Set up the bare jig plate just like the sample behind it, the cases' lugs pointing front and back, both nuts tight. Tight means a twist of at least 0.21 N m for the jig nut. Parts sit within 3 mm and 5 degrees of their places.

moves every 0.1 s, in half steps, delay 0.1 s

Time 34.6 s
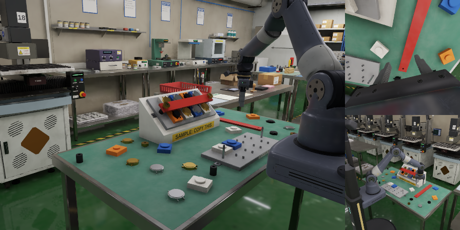C516 R584575571500600499517501599067e599469502

R573500600502482499500
R574502602500482500500
R573512600500482500500
R565532590502482500500
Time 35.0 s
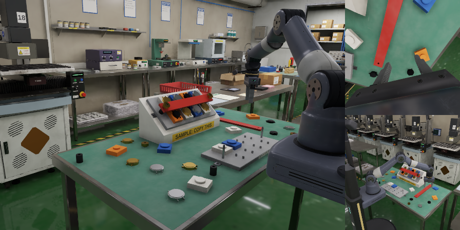C516 R599576593500600499504501600067e606484515

R551548570502484499500
R531560542502488499500
R512560517502492500500
R503546505502496500500
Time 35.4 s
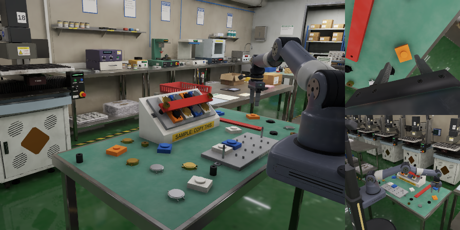C516 R610585608500600499492501600067e612508525

R500526500
R500512500
hold
R500500498
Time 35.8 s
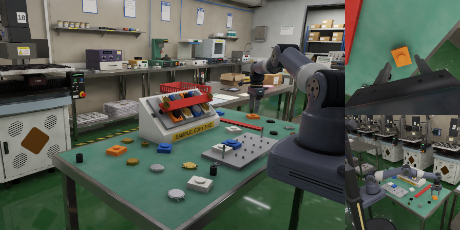C516 R611593609500600500490500599067e612513527

hold
hold
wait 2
R499498498
R497498495
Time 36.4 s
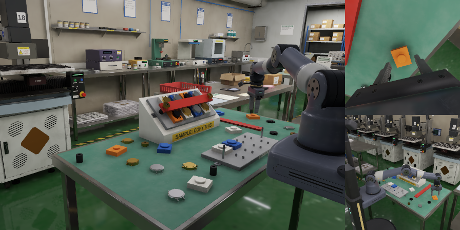C516 R611593609500600500490500599067e612513526

hold
hold
R500498498
hold
R501504496
